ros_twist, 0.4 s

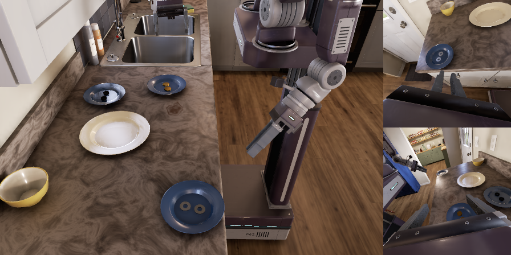R 418 -74 230, -9 88 -47, 100 6 -7, 110. L 164 537 135, 62 26 -74, -12 -91 -41, 20. Camera 317 1109 665, 1 -78 -62, -100 -2 0

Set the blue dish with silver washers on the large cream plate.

right_twist: {linear: {x: 0.001, y: 0.000, z: 0.000}, angular: {x: 0.00, y: 0.00, z: 0.00}}
right_gripper: {position: 0.110}
left_twist: {linear: {x: 0.090, y: 0.039, z: -0.110}, angular: {x: 0.93, y: 0.20, z: -0.65}}
left_gripper: {position: 0.020}
